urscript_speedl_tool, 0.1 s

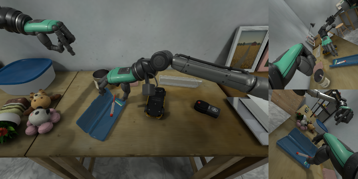R -85 310 318, -29 95 11, -94 -31 16, 63, tips 15 8 125, 23 88 125, 6 85 125, -10 40 66, -21 39 59. L -226 175 400, 49 87 4, -87 49 0, 0, tips 21 -44 81, 17 -48 125, 6 -43 74, -10 -40 66, -23 -39 60. Base. Head 5 25. Camera 419, -2 67 75, 100 2 0

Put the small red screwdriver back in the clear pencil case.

speedl(in_tool([0.000, 0.006, 0.068, 0.31, 0.00, -0.36]), a=5) # right
rq_move(140) # right
set_thumb([0.000, 0.022, 0.001]) # right
set_index([0.000, -0.037, -0.001]) # right
set_middle([0.000, -0.046, 0.000]) # right
set_ring([0.000, 0.000, 0.000]) # right
set_little([0.000, 0.000, 0.000]) # right
speedl(in_tool([0.000, 0.000, 0.000, 0.00, 0.00, 0.00]), a=5) # left
rq_move(255) # left
set_thumb([0.000, 0.000, 0.000]) # left
set_index([0.000, 0.000, 0.000]) # left
set_middle([0.000, 0.000, 0.000]) # left
set_ring([0.000, 0.000, 0.000]) # left
set_little([0.000, 0.000, 0.000]) # left
set_base([0.000, 0.000, 0.00])
set_head([0.00, 0.00])
